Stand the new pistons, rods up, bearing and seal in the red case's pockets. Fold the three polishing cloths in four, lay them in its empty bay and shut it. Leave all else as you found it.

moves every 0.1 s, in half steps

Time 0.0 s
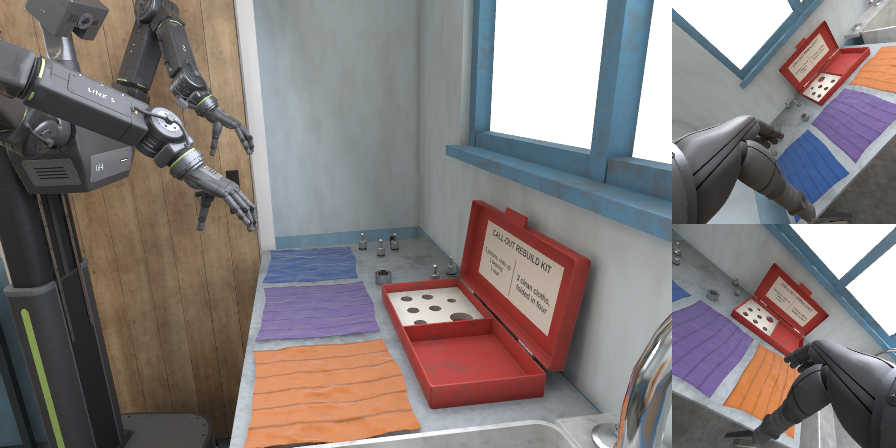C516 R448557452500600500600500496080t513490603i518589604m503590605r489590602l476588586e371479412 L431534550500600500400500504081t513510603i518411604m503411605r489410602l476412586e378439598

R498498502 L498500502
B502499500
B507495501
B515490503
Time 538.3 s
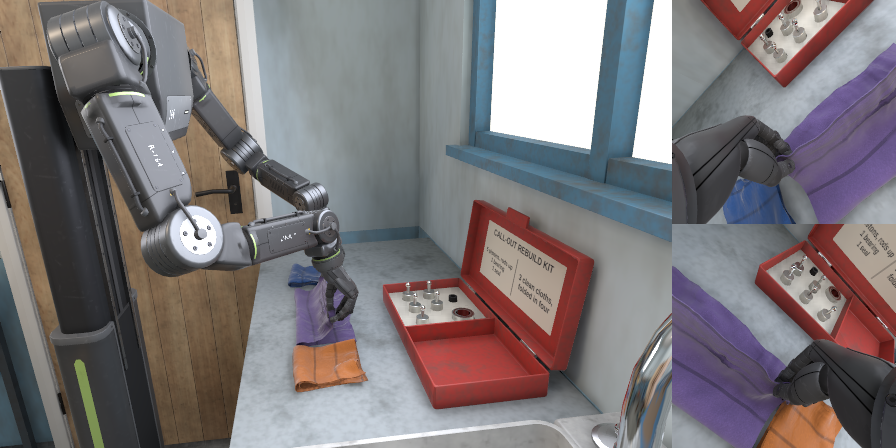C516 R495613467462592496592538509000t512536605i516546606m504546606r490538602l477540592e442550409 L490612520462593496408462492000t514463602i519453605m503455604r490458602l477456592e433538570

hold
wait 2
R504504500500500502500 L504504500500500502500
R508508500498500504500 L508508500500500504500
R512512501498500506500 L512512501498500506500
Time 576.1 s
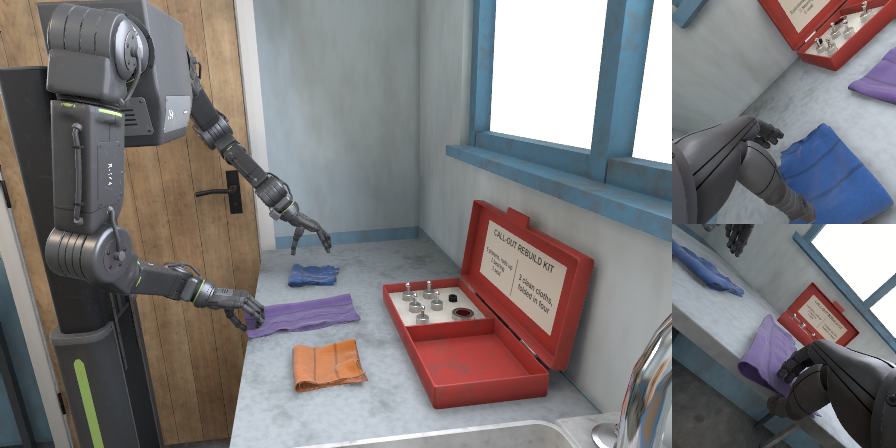C516 R446626485537593503592463509026t513521604i517559606m503560605r490557602l477575591e403554417 L479607552500600500400500490081t512510603i518411604m503411605r489410602l477413586e409522592

R494498498t500504500m500495500
Ri500494500m500495500r500496500
R494500498t500503500m500494500
R494500496t500503500i500493499m500494499r500496500
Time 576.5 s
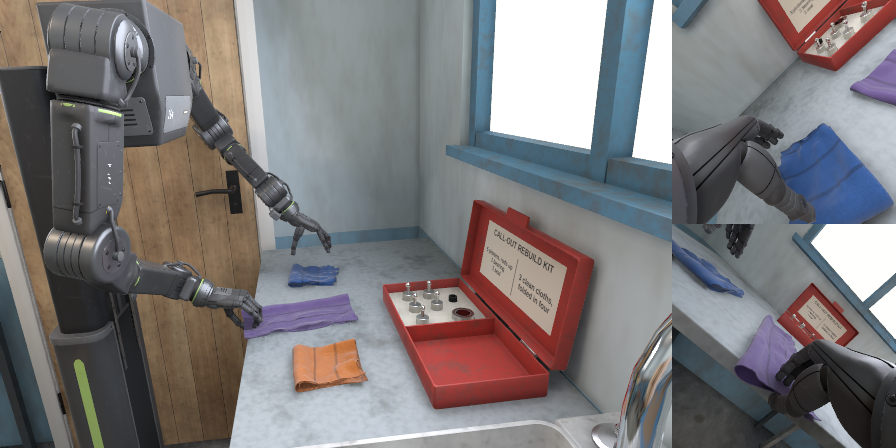C516 R446626485537593503592462509018t513524604i517555606m503556606r490553602l477575591e402554417 L479607552500600500400500490081t512510603i518411604m503411605r489410602l477413586e409522592

R494500496t500503500i500491499m500494499r500494500
R494500496t500504500m500494499r500494500
R494500496t500504500m500495500r500494500
Rt500504500i500498499m500495500r500494500
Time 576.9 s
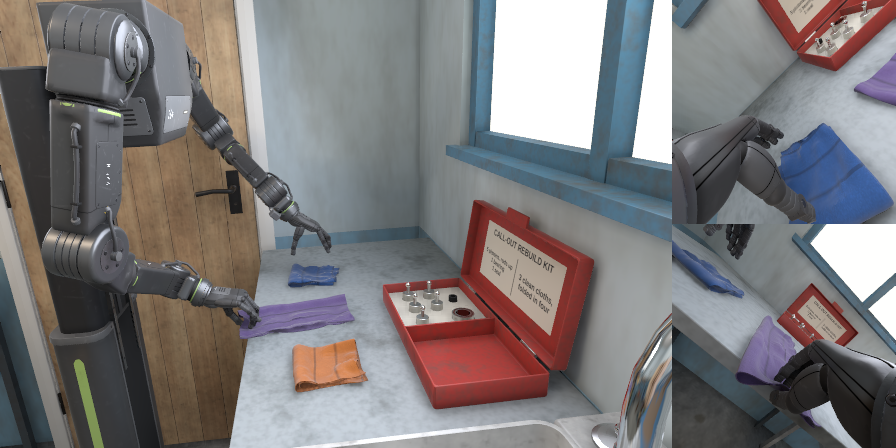C516 R445625485537593504592462509009t513528605i518550606m503551605r490546603l477575591e402554416 L479607552500600500400500490081t512510603i518411604m503411605r489410602l477413586e409522592

Rt500504500m500495500r500494499
Rt500505500m500499500r500494499
R498502496t500505500
Rt500506500
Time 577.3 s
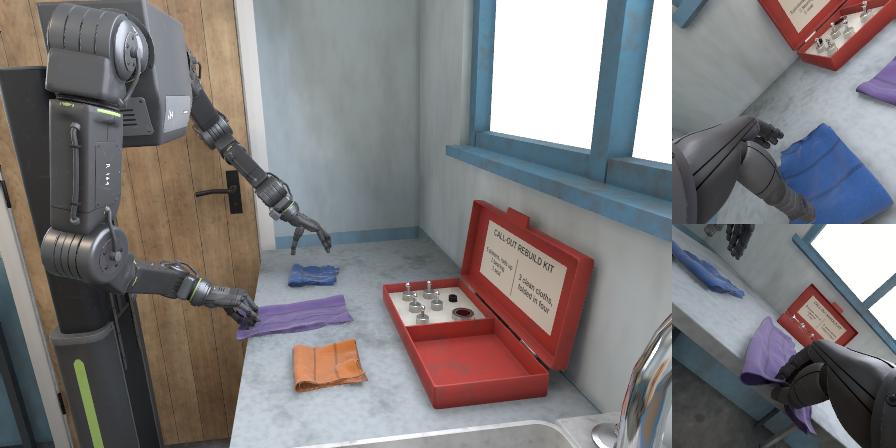C516 R445625485537593503592463509004t512533605i518549605m503550606r489540602l477575591e402554416 L479607552500600500400500490081t512510603i518411604m503411605r489410602l477413586e409522592

Rt500506500
Rt500507499
Rt501508497i500496499m500497499r500503500l500499500
Rt502517494i500490497m501493498r500501500
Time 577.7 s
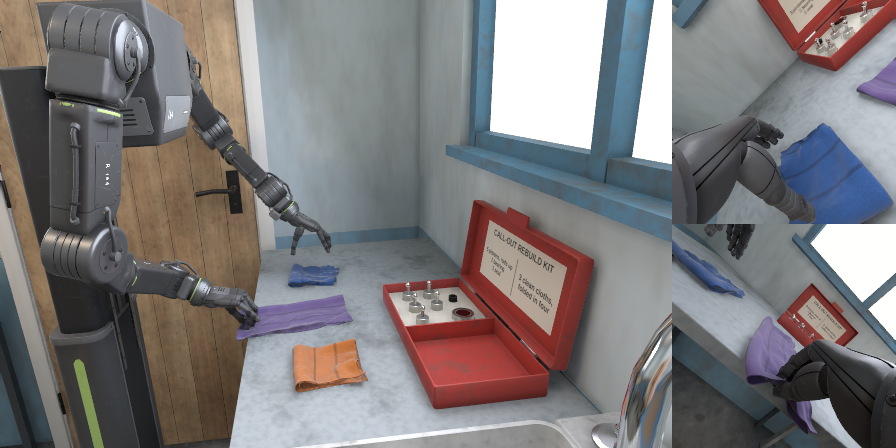C516 R445625485537593503592463509001t512536605i518549606m503550606r490541602l477574591e402554416 L479607552500600500400500490081t512510603i518411604m503411605r489410602l477413586e409522592

Rt503523490i499486495m501491496l500498501
Rt503524490m501491496
hold
Rl500501500
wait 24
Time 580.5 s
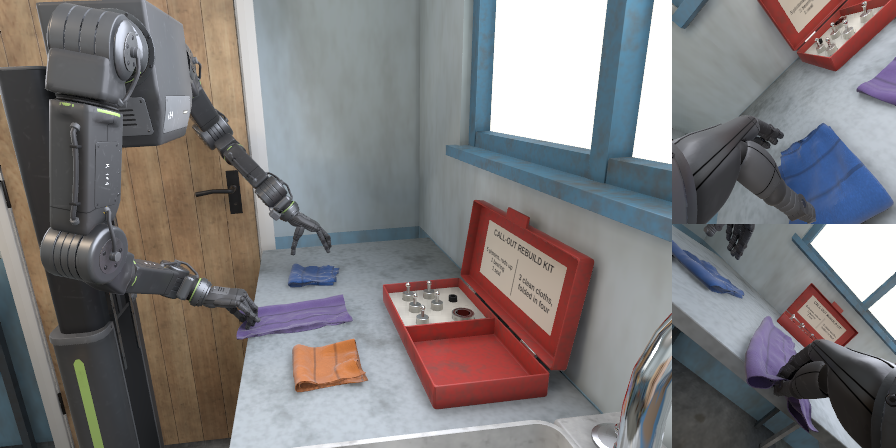C516 R445625485537593503592463509000t511538605i517549606m504550606r490541602l476575592e402554416 L479607552500600500400500490081t512510603i518411604m503411605r489410602l477413586e409522592

R502496498500498502500
R504488500500498504500
R506482500500498506500
R506478500500498508500m500491497
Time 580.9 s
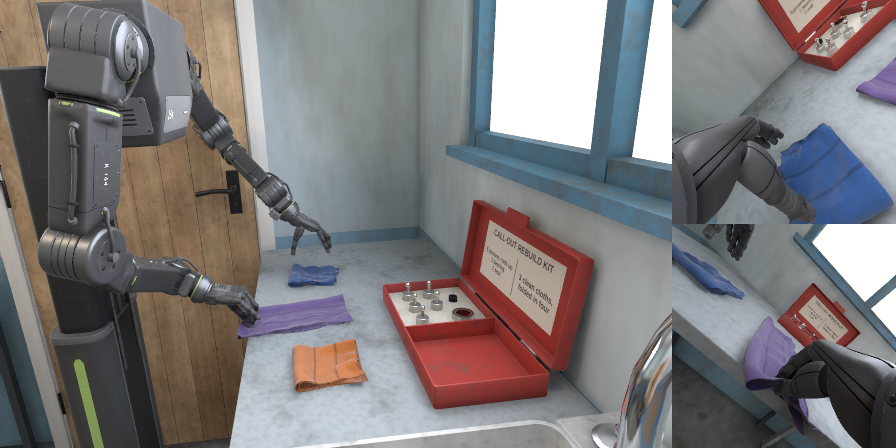C516 R445623485535594504593465510000t512539605i517549606m504549606r490541602l477575592e401554415 L479607552500600500400500490081t512510603i518411604m503411605r489410602l477413586e409522592

R506476500500496508500
R506476500498496508500i499486495r500499500
R508476500498498508500
R510474501498498508500
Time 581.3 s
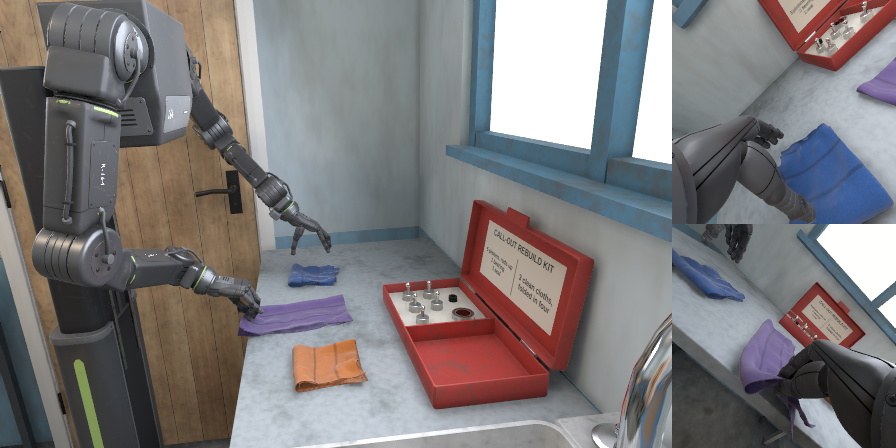C516 R446619485530595504595470511000t511539605i517549606m503548606r490540602l477575592e401554412 L479607552500600500400500490081t512510603i518411604m503411605r489410602l477413586e409522592

R512474501500498508500i500486495
R512474501500498508500t504523490
R514474501499498510500
R516474501499498510500m500492496
